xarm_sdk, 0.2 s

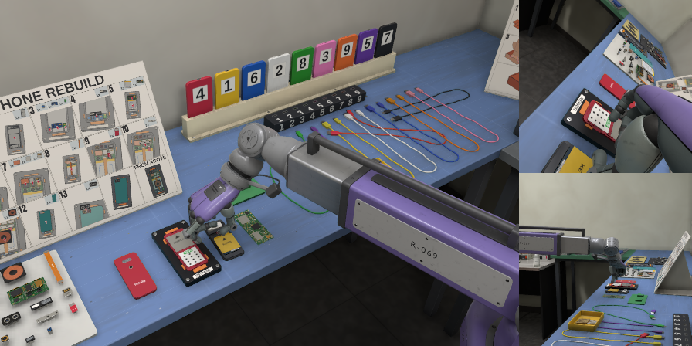R 639 -175 41, 3 2 -100, 69 72 4, 22, tips 16 19 106, 17 77 105, 6 36 86, -9 32 78, -18 32 69. Base. Camera 363 553 851, 18 -75 -63, -96 -26 3
arm.set_servo_cartesian([639.2, -174.6, 41.0, 178.0, 0.1, 136.0])
arm.set_gripper_position(200)
arm.move_thumb(16.2, 19.5, 105.6)
arm.move_index(16.5, 76.6, 105.2)
arm.move_middle(6.2, 36.2, 86.3)
arm.move_ring(-8.6, 31.6, 77.8)
arm.move_little(-17.9, 32.2, 69.2)
base.move(0.0, 0.0, 0.0)

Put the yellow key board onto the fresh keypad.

arm.set_servo_cartesian([616.4, -200.2, 35.3, 179.1, -0.1, 134.0])
arm.set_gripper_position(201)
arm.move_thumb(16.1, 19.0, 105.3)
arm.move_middle(6.4, 35.9, 86.5)
arm.move_ring(-8.6, 31.6, 76.9)
arm.move_little(-17.7, 32.5, 69.8)
